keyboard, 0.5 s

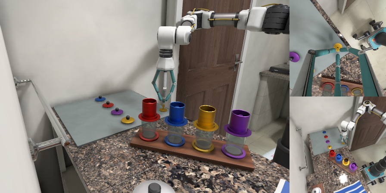R 94 333 847, 0 100 0, 83 0 -55, 15, tips 0 -14 199, 12 7 200, -12 7 200. Base. Camera 1310, 0 35 94, 100 -1 0

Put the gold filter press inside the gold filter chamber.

> f21 z8 thumb 0 -5 0 index 2 2 0 middle -2 1 0
